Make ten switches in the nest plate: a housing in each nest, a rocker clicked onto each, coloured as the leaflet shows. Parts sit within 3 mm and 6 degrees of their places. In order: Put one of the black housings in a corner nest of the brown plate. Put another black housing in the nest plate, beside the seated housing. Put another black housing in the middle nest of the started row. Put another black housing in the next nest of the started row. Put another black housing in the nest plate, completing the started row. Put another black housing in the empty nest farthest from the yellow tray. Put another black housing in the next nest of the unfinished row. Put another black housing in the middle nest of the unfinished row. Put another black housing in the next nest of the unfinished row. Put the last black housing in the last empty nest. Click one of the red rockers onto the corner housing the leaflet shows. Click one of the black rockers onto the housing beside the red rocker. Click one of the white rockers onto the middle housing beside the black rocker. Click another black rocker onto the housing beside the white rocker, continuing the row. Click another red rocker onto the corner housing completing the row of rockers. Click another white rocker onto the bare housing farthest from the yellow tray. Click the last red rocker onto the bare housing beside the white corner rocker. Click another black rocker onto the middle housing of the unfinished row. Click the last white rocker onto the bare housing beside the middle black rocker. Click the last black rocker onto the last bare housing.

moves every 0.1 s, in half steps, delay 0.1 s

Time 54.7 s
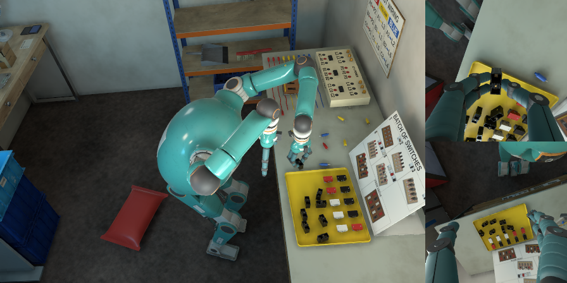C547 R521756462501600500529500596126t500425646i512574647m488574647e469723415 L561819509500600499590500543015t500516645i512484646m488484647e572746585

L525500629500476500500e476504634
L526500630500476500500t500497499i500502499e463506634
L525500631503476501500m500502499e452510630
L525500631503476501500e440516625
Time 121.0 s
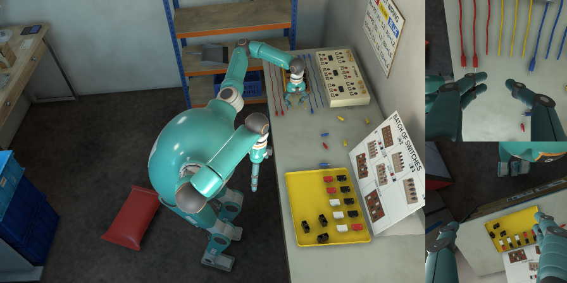C547 R511756446501600500530500595126t500425646i512574647m488574647e459723400 L568818591500600501600500493031t500525646i512477647m488476647e512759640

L490500370498564501500
L489500369498566501500
L490500370498566501500
L488500371498564501500e593476414
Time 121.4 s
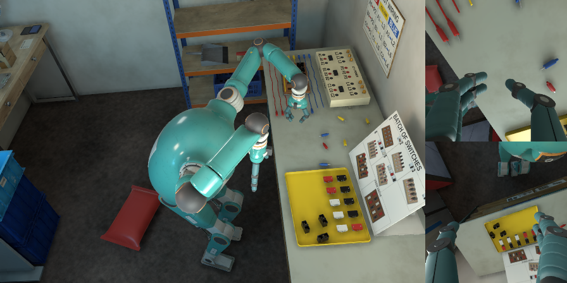C547 R511756446501600500530500595126t500425646i512574647m488574647e459723400 L566819563500600501585501447031t500525646i512477647m488476647e533755629

L488500371498564501500e587474402
L490498370497566499500
L491500372497566499500
L491502372498564501500
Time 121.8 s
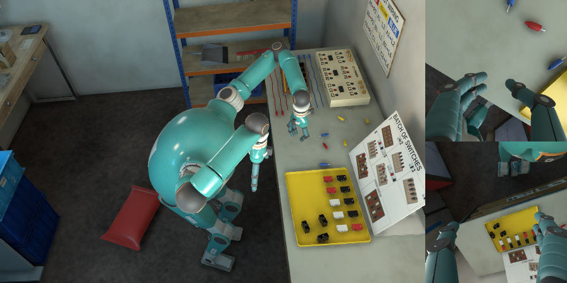C547 R511757446500600500530500595126t500425646i512574647m488574647e459723400 L564818536500600501549501413031t500525646i512477647m488476647e552751608

L488502371498564501500e551496380
L487500370497566499500e539498374
L488498371497566499500e528504375
L490500370498566501500e518510374
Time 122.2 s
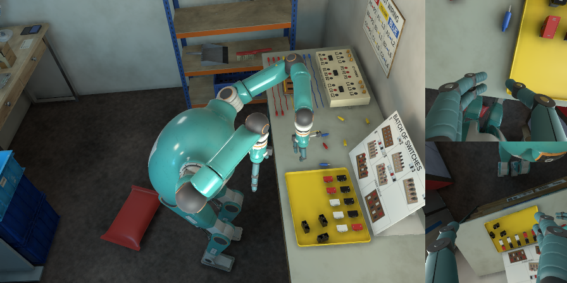C547 R511756446501600500530500595126t500425646i512574647m488574647e459723400 L562819508500600501503501400031t500525646i512477647m488476647e564750581

L491502372497566499500
L489502373497564499500
L488500371497566499500
L491500372497566499500
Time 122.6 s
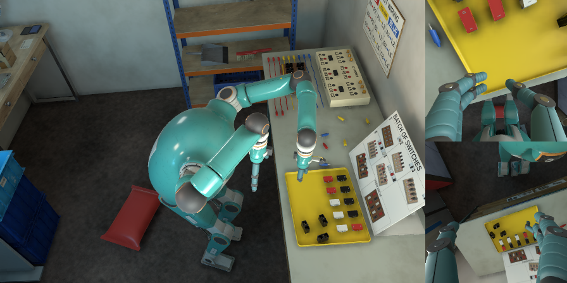C547 R511756446500600500530500595126t500425646i512574647m488574647e459723400 L559819480499600501455500411031t500525646i512477647m488476647e566753554

L490500370497566499500
L491500372497564499500
L491500381497562499500
L493500389496556497500
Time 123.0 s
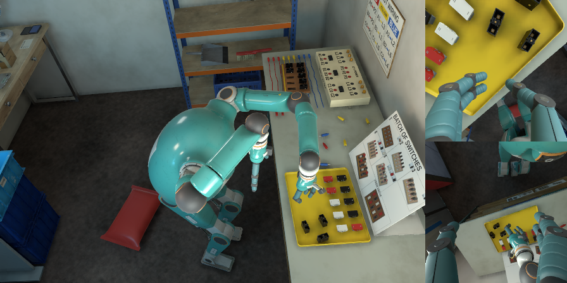C547 R511756446500600500530500595126t500425646i512574647m488574647e459723400 L557819452499600501418500442031t500525646i512477647m488476647e558759526

L496502412498546496500
L497508437499532498500
L501516466499518498500
L502526486
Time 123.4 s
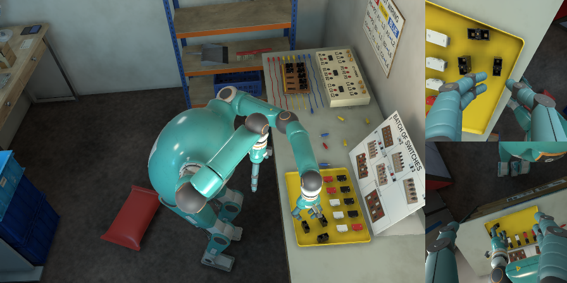C547 R511756446501600500530500595126t500425646i512574647m488574647e459723400 L555820432499600501403499475031t500525646i512477647m488476647e542765505

L503524496497502499500
L503516501
L501508502
hold
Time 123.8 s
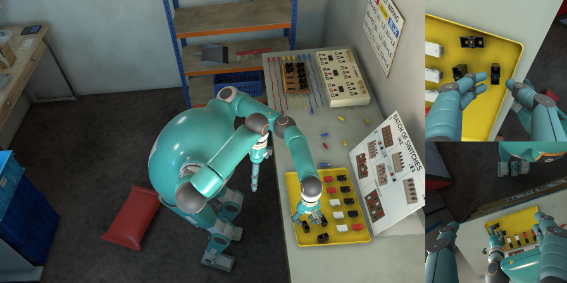C547 R511756446501600500530500595126t500425646i512574647m488574647e459723400 L555824431500600500403500477031t500525646i512477647m488476647e543767505

hold
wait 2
L502506499
L501512497
L501518497502500499500
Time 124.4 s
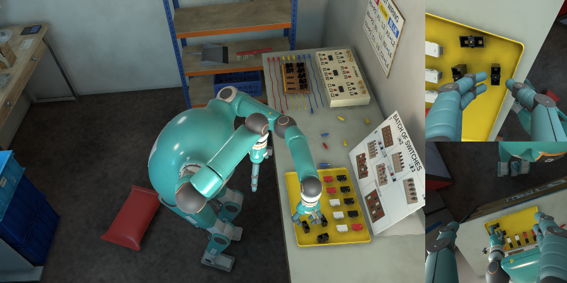C547 R511756446501600500530500595126t500425646i512574647m488574647e459723400 L555825431500600500403500476031t500525646i512477647m488476647e543767505

L501522497
L502522499
L500518500t500495500i500505500m500504500
L500514500i500506500m500505500
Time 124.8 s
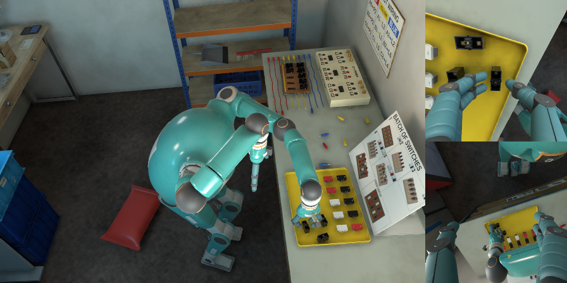C547 R511756446501600500530500595126t500425646i512574647m488574647e459723400 L556829431500600500403500476031t500525646i512477647m488476647e542770504

L500510500t500495500
Lt500495500i500505500m500505500
L500502500t500496499i500504499m500503499
Lt500488495i500510496m500509497
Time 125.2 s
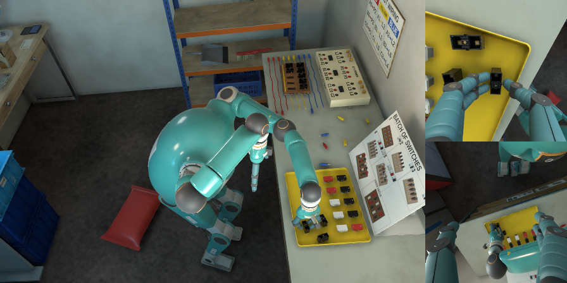C547 R511756446501600500530500595126t500425646i512574647m488574647e459723400 L556831431500600501403500476021t500519646i512482647m488481647e543771504

Lt500498499i500502499m500501499
L500498500t500495499i500504499m500504500
L500492500t500491497i500508498m500507498
L500484500t500484494i500513496m500512496
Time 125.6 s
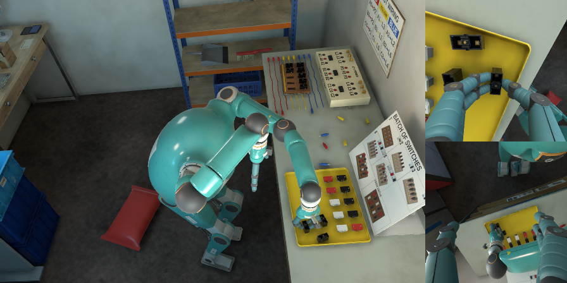C547 R511756446501600500530500595126t500425646i512574647m488574647e459723400 L556831431500600501403500476016t500517645i512484646m488483646e543771504

L500472500t500486494i500512496m500511496
L500462500t500488496i500510497m500509497
L500458500t500491497i500508498m500507498
L500458500t500493498i500506498m500506499
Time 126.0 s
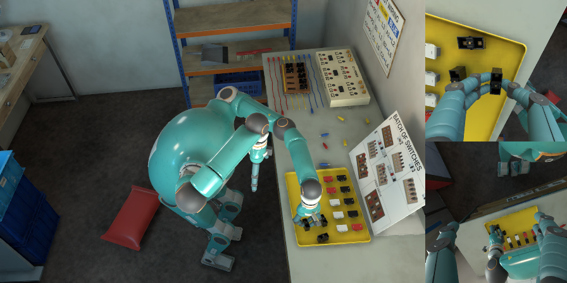C547 R511756446501600500530500595126t500425646i512574647m488574647e459723400 L556826431500600500403500476014t500516645i512485646m488484646e542768504

L500468500t500495498i500505498m500504499
L500480500t500496499i500504499m500503499
L500490500t500497499i500503499m500502499
Lt500498499i500502499
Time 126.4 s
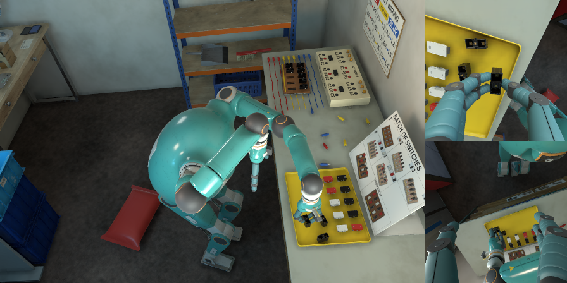C547 R511756446501600500530500595126t500425646i512574647m488574647e459723400 L556819431500600500403500476015t500516645i512485647m488484647e541764504

Lt500498499m500501499
Lt500499499i500502499
Lt500498499
L501500506500496500500t500495498i500504499m500503499
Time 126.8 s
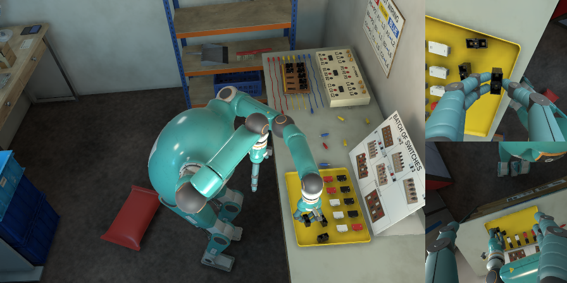C547 R511756446501600500530500595126t500425646i512574647m488574647e459723400 L556818431500600500403500476016t500517645i512484647m488483646e541764504

L501500520500488500500t500492497i500506498m500505498
L505500549500474500500t500490497i500507498m500507498
L507500580500458500500i500508497e574472588
L512500606500444500500m500507498
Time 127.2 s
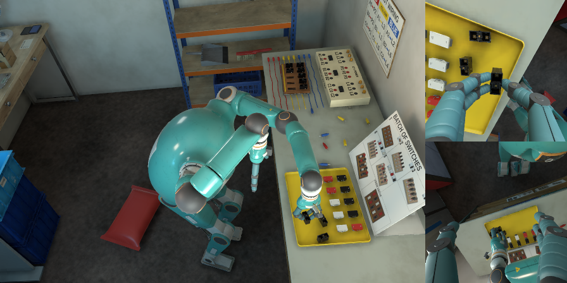C547 R511756446501600500530500595126t500425646i512574647m488574647e459723400 L556819436500600500406501467015t500516645i512485647m488484646e547763509

L510498621499436503500t500492497
L509500628499432503500t500494497i500506498m500505498
L510500630501430502500t500495498i500505499m500504499
L511500631501430502500t500496499i500504499
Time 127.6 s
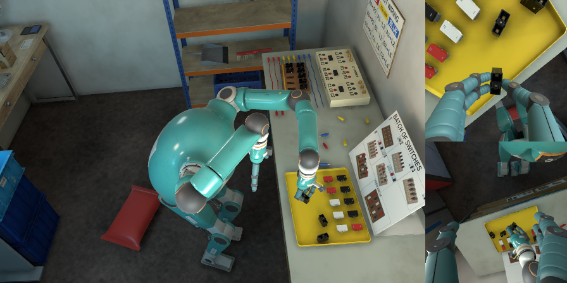C547 R511756446501600500530500595126t500425646i512574647m488574647e459723400 L558819460501600499429500429015t500516645i512485646m488484646e562757535

L510498630501430502500t500495499i500505499e516476624
L512498629501430502500t500494498i500505498e505476623
L511498627501432502500t500495498e494478624
L512500629502432504500t500496498i500503498m500503499
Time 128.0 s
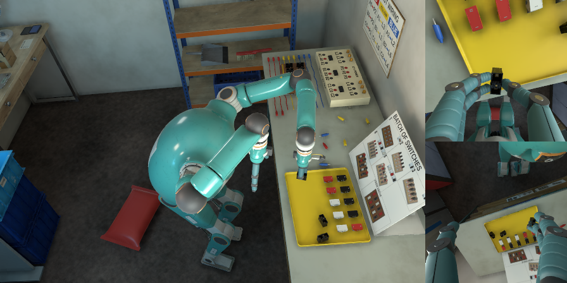C547 R511756446501600500530500595126t500425646i512574647m488574647e459723400 L560819488501600498474499404015t500517645i512485647m488484646e566752563

L511500627502432504500t500497499i500502499m500502499
L512498629503430501500
L512498629503432501500t500494498i500505499m500504499
L510500630501432502500t500492497i500506498m500506498
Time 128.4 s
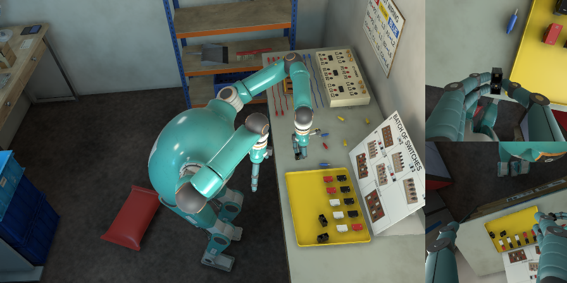C547 R511757446501600500530500595126t500425646i512574647m488574647e459723400 L562819516500600499524499403016t500517645i512484646m488484646e561750590

L509500628501432502500e430504617
L511500627501432502500
L512498629501432502500t500494498m500505499
L510500630501432502500
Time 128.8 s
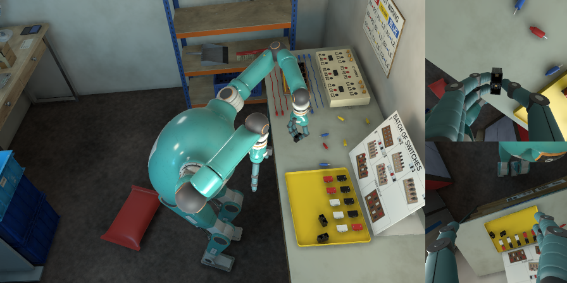C547 R511756446501600500530500595126t500425646i512574647m488574647e459723400 L564819543500600498569498427015t500516645i512485646m488484646e546752616

L510500630503432501500
L512500629503432501500
L511500627500432500500t500495498i500504499m500504498
L511500627500432500500e408524545
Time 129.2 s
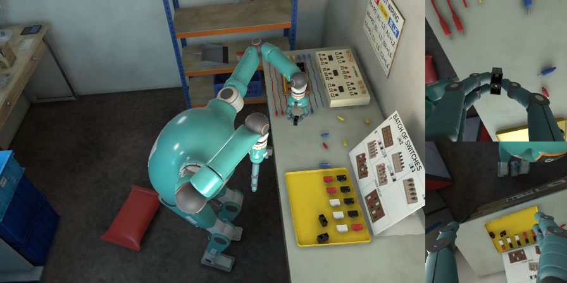C547 R511756446501600500530500595126t500425646i512574647m488574647e459723400 L567819575500600498597499477015t500516645i512485646m488484646e519757637

L510500630501432502500
L511500627501432502500m500504499
L509500628501432502500t500494498i500505498m500505499
L509500628501432502500t500493498i500506498e454510510
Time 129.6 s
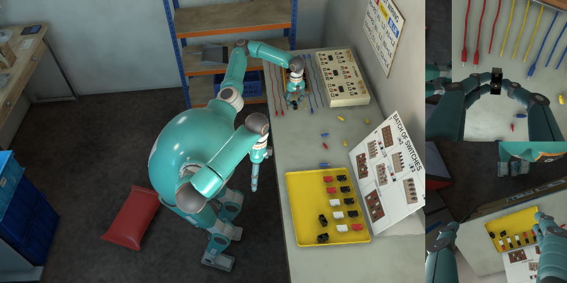C547 R511756446501600500530500595126t500425646i512574647m488574647e459723400 L569819602500600497596500528015t500517645i512484647m488484646e503761642

L510498630501432502500e463508508
L512500629503432501500m500505498e475502504
L510500630503432501500t500494498i500505499e485498501
L511500627501434502500t500495498i500504499m500504498e497498499
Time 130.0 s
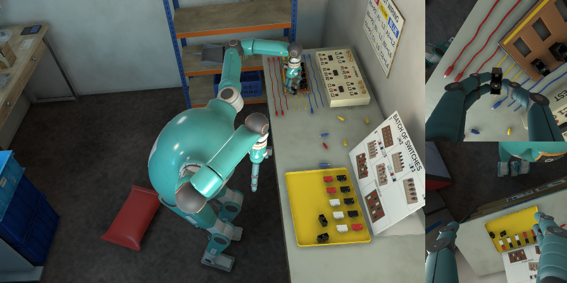C547 R511756446501600500530500595126t500425646i512574647m488574647e459723400 L571819627500600497574502567015t500516645i512485646m488484646e498762643

L511500627501432502500t500496499m500503499e508498498
L511500622501434502500t500497499i500503499e521496496
L511502613503440501500e527498495
L509508588503454501500m500503499e529498494
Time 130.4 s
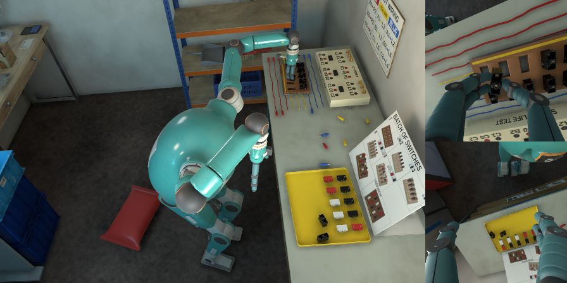C547 R511756446501600500530500595126t500425646i512574647m488574647e459723400 L573819654500600497533503594016t500517645i512484647m488484646e500761643

L507516557502468499500m500502499
L504528529502484499500t500497499
L503532510
L501526502m500503499
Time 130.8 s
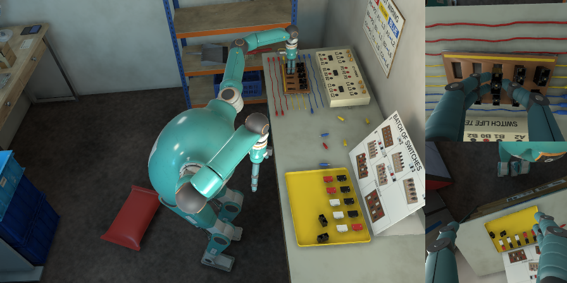C547 R511756446501600500530500595126t500425646i512574647m488574647e459723400 L574823668500600497507503600016t500517645i512484647m488484646e505761642

L502516499500500500500t500496498
Lt500495498m500504499
Li500504499
L500500500t500494498i500505498m500505499
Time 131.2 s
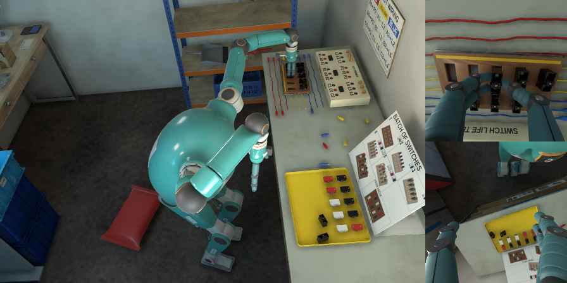C547 R511756446501600500530500595126t500425646i512574647m488574647e459723400 L574826668500600497507503600016t500517645i512484647m488484646e505761642

Lt500493498i500506498
hold
Lt500494498i500505498
Lt500495498
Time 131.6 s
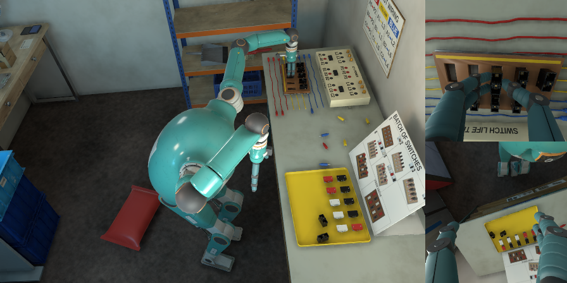C547 R511756446501600500530500595126t500425646i512574647m488574647e459723400 L574826668500600497507503600015t500516645i512485647m488484646e505761642

Lt500496499i500504499m500504499
Lt500495499
L500502500500498500500t500490496i500508497m500508497
L502504499500496500500t500486494i500511496m500511496
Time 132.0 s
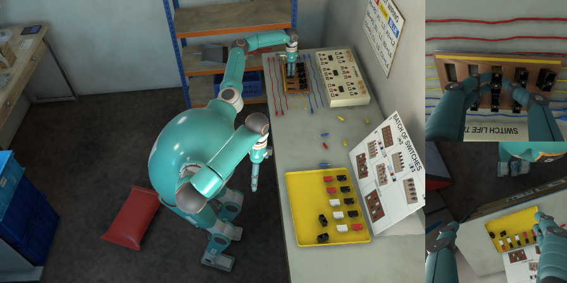C547 R511756446501600500530500595126t500425646i512574647m488574647e459723400 L574826668500600497507503600016t500517646i512485647m488484646e505761642

L503508501500496500500t500487494i500510496m500510496
L503508501501496502500t500488495
L500508500i500511496m500510496
L500510500502498499500t500487495m500511496
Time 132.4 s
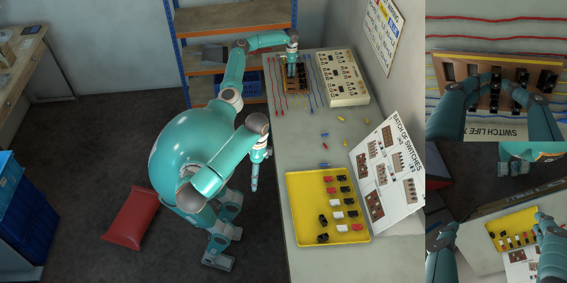C547 R511756446501600500530500595126t500425646i512574647m488574647e459723400 L575828668500600498504502600014t500516645i512485646m488484646e506761642

L500512500
L500512500
L501514502
L503516501
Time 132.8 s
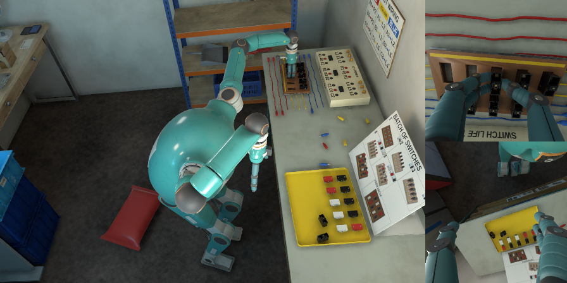C547 R511756446501600500530500595126t500425646i512574647m488574647e459723400 L574829668500600498504502600014t500516645i512485646m488485646e506761642

L504514500
hold
hold
L500500500t500493497i500506498m500506498
